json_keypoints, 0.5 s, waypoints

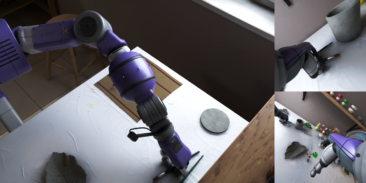R 419 34 1026, 0 0 -100, 100 0 0, 96, tips 15 -12 123, 21 106 124, 4 106 125, -13 107 122. L 689 423 744, 5 1 -100, -99 -12 -5, 1, tips 18 -35 104, 19 -58 106, 7 -43 68, -10 -40 60. Base. Camera 874 123 1552, -48 39 -78, 63 77 0
{"right": {"points": [418.8, 33.7, 1146.0, 360.8, 33.8, 1026.0, 476.8, 33.7, 1025.9], "thumb": [14.9, -12.0, 123.1], "index": [21.1, 105.6, 124.2], "middle": [3.9, 106.3, 125.3], "ring": [-12.6, 106.7, 121.6]}, "left": {"points": [682.5, 421.2, 863.8, 678.4, 421.3, 743.5, 698.8, 423.7, 744.5], "thumb": [17.9, -34.9, 104.3], "index": [18.6, -57.9, 106.1], "middle": [6.7, -43.1, 68.3], "ring": [-9.9, -40.3, 60.3]}, "base": [0.0, 0.0, 0.000]}

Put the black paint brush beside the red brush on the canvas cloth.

{"right": {"points": [419.0, 33.8, 1145.9, 360.9, 33.9, 1026.0, 476.9, 33.7, 1025.9]}, "left": {"points": [681.4, 422.0, 876.7, 677.7, 422.2, 756.4, 697.5, 424.5, 757.4], "thumb": [17.9, -38.7, 104.7], "index": [18.6, -55.3, 106.4], "middle": [6.7, -44.2, 64.4], "ring": [-9.9, -41.3, 57.9]}}
